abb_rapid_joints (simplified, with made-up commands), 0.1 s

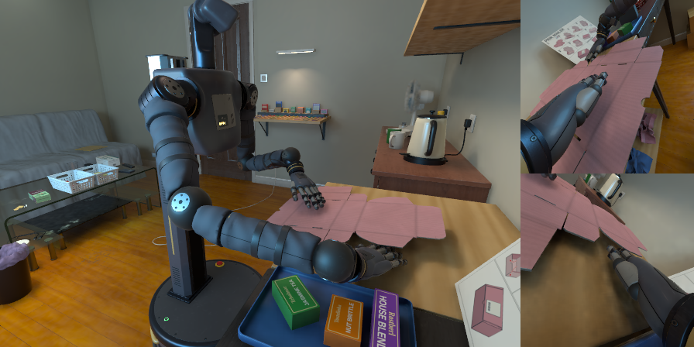R joints 39 30 -30 55 97 -63 -79, 631 -222 712, 16 31 -94, 39 85 35, 30, tips 55 104 74, 27 144 97, 4 154 102, -18 144 98, -40 123 85. L joints -10 17 -19 126 36 -61 -23, 385 53 735, 15 -25 -96, -64 71 -28, 30, tips 55 -104 74, 27 -144 97, 5 -153 102, -18 -145 97, -40 -121 88. Torso joints 620. Base. Camera 631 -799 1154, -41 86 -31, 91 43 -1
T_ROB_R: MoveAbsJ [38.8,30.3,-29.7,55.1,96.7,-62.5,-79.3], v10, fine, tool0;
T_ROB_R: g_MoveTo 30.1;
T_ROB_R: Set_thumb [55.2,103.6,74.4];
T_ROB_R: Set_index [26.8,143.6,96.7];
T_ROB_R: Set_middle [4.2,153.7,101.9];
T_ROB_R: Set_ring [-17.8,144.5,97.9];
T_ROB_R: Set_little [-39.7,123.1,85.0];
T_ROB_L: MoveAbsJ [-10.4,17.1,-18.8,126.0,35.8,-60.8,-22.5], v10, fine, tool0;
T_ROB_L: g_MoveTo 30.0;
T_ROB_L: Set_thumb [55.1,-103.6,74.4];
T_ROB_L: Set_index [26.8,-143.8,96.6];
T_ROB_L: Set_middle [4.8,-153.2,101.7];
T_ROB_L: Set_ring [-18.1,-144.7,97.0];
T_ROB_L: Set_little [-39.6,-121.0,87.7];
Set_torso [619.9];
Set_base [0.0,0.0,0.0];

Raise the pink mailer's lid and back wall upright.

T_ROB_R: MoveAbsJ [38.4,30.3,-29.4,55.8,96.7,-62.0,-79.5], v30, fine, tool0;
T_ROB_R: g_MoveTo 29.8;
T_ROB_R: Set_thumb [54.7,103.8,74.6];
T_ROB_R: Set_index [26.0,143.3,97.7];
T_ROB_R: Set_middle [4.1,153.7,102.0];
T_ROB_R: Set_ring [-17.9,144.5,97.9];
T_ROB_R: Set_little [-39.8,123.3,84.7];
T_ROB_L: MoveAbsJ [-11.1,15.1,-19.7,123.5,33.2,-58.7,-21.4], v150, fine, tool0;
T_ROB_L: g_MoveTo 29.8;
T_ROB_L: Set_thumb [55.5,-103.0,74.3];
T_ROB_L: Set_index [26.8,-143.4,97.2];
T_ROB_L: Set_middle [4.9,-152.5,102.4];
T_ROB_L: Set_ring [-18.1,-144.7,96.9];
T_ROB_L: Set_little [-39.7,-123.2,84.9];
